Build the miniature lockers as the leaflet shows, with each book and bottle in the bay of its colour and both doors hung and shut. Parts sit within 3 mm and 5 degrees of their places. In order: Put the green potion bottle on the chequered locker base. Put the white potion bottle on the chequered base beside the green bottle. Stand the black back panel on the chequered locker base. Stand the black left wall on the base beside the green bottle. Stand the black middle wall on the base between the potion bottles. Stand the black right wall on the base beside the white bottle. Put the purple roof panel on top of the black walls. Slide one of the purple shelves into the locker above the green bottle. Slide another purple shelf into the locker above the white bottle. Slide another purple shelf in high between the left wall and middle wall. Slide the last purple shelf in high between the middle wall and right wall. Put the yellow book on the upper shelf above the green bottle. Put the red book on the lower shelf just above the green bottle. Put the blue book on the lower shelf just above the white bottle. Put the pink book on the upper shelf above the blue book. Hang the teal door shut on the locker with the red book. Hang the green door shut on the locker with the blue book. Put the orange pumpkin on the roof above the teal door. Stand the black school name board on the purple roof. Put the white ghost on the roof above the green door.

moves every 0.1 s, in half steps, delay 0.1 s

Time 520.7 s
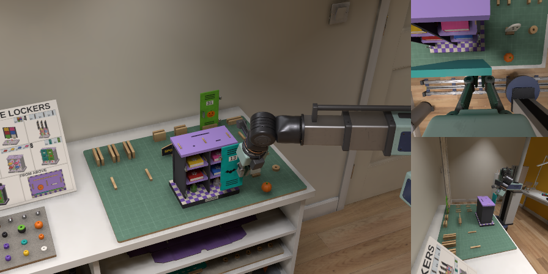C534 R530737549485591538592499539005e564683526

R398526500
R426516512
R455510515
R475506515
R484504513
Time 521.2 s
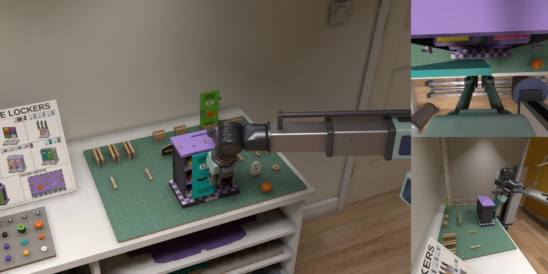C534 R510742549484592537592500540005e543688526

R490504510
hold
hold
hold
hold
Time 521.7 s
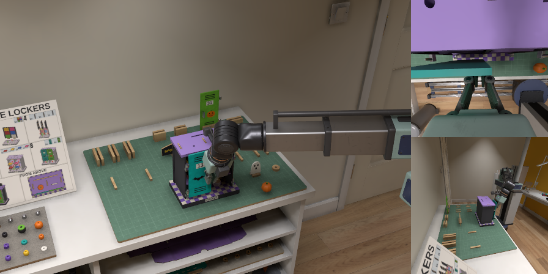C534 R508743550484591537592500540005e542689527

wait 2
R497498505
R495498511
R494498515
R494500515
R496504509
R498510503
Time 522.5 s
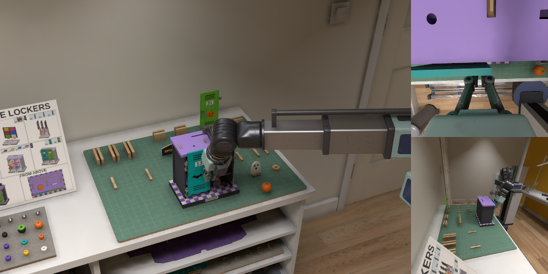C534 R507743553484591537592500540005e541689529

R500514500
R500516500
R500518500
R500520500
hold
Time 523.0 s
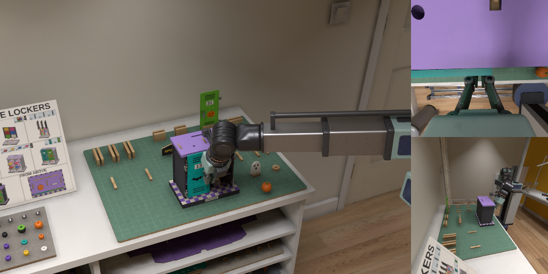C534 R507746553484591537592500540005e541691529

hold
hold
R500500500500500500510
R500500500500500500504
hold
hold
